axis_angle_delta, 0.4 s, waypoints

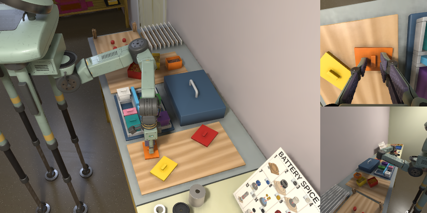R 601 -292 39, 0 0 -100, -12 99 0, 32. Base. Camera 609 -1097 1082, 3 71 -70, 100 -5 -1

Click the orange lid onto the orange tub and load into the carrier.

position: 0.0 0.0 -0.2; rotation: -0.71 -0.56 -0.43 0.1; gripper: 0.0
base: 0.0 0.0 0.0
